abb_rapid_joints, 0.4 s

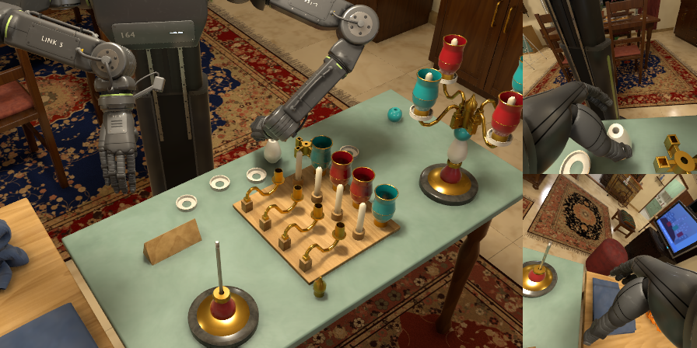R joints 109 22 -109 97 68 -68 82, 575 -25 368, 0 0 -100, 100 0 0, 81, tips 13 -10 103, 18 89 104, 3 90 105, -11 90 102, -24 88 86. L joints 47 70 -100 117 95 -74 -78, 146 288 97, -41 34 -85, 64 77 0, 63, tips 13 -1 104, 20 -77 105, 5 -77 105, -9 -34 55, -18 -33 50. Torso joints 819. Base. Camera 1412 151 1090, -74 6 -67, 9 100 -1
T_ROB_R: MoveAbsJ [108.7,21.7,-108.9,96.8,68.5,-67.7,82.2], vmax, fine, tool0;
T_ROB_R: g_MoveTo 80.6;
T_ROB_R: Set_thumb [12.5,-10.4,103.3];
T_ROB_R: Set_index [17.7,89.0,104.3];
T_ROB_R: Set_middle [3.3,89.6,105.3];
T_ROB_R: Set_ring [-10.5,89.9,102.2];
T_ROB_R: Set_little [-23.7,87.8,85.8];
T_ROB_L: MoveAbsJ [46.6,69.9,-100.4,117.2,95.2,-74.5,-77.7], vmax, fine, tool0;
T_ROB_L: g_MoveTo 63.1;
T_ROB_L: Set_thumb [13.0,-1.3,104.3];
T_ROB_L: Set_index [19.8,-76.9,105.3];
T_ROB_L: Set_middle [5.5,-77.0,105.1];
T_ROB_L: Set_ring [-8.7,-33.7,55.0];
T_ROB_L: Set_little [-17.7,-33.0,49.8];
Set_torso [819.2];
Set_base [0.0,0.0,0.0];

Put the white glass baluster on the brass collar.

T_ROB_L: MoveAbsJ [45.9,68.6,-100.7,115.1,94.9,-73.9,-78.8], vmax, fine, tool0;
T_ROB_L: g_MoveTo 62.8;
T_ROB_L: Set_index [19.8,-76.4,105.0];
T_ROB_L: Set_middle [5.5,-77.2,105.1];
T_ROB_L: Set_ring [-8.8,-33.7,55.1];
T_ROB_L: Set_little [-18.0,-32.6,49.2];
Set_base [0.0,-0.1,0.0];
